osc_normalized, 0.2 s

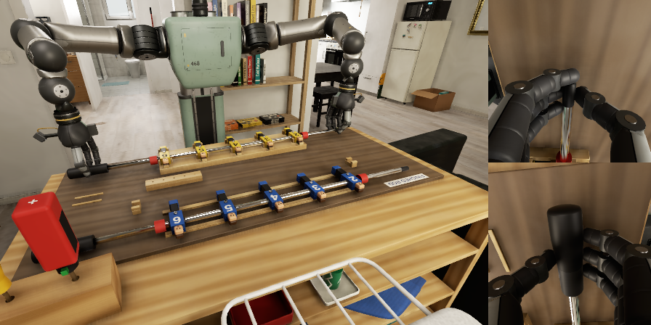R 457 -463 51, 1 3 -100, -100 1 -1, 25, tips 0 -22 144, 23 21 146, 0 20 147, -23 20 146. L 460 433 50, 0 -8 -100, 100 -2 0, 9, tips 0 13 144, 23 1 143, 0 -13 147, -23 -13 147. Base. Camera 1250 -247 424, -83 29 -47, 34 94 -2

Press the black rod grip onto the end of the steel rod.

[0.001, 0.003, 0.000, 0.000, 0.000, 0.000, 0.59, 0.000, -0.069, 0.028, 0.000, 0.048, 0.013, 0.000, 0.048, 0.013, 0.000, 0.045, 0.013, 0.000, 0.000, 0.000, 0.000, 0.000, 0.000, 0.84, 0.000, 0.028, 0.009, 0.000, -0.007, 0.000, 0.000, -0.026, 0.007, 0.000, -0.026, 0.006, 0.000, 0.000, 0.000]
